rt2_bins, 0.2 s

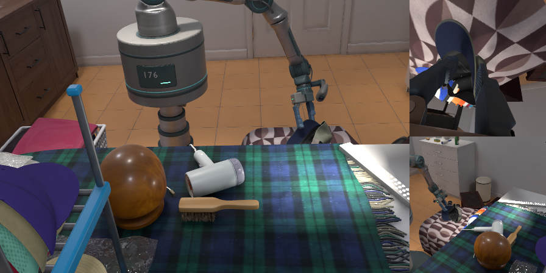R 0 608 518, 53 18 -83, -34 94 -1, 40. Camera 1572 374 1446, -84 -13 -52, -10 99 -8

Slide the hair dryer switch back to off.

0 128 129 128 128 128 128 142
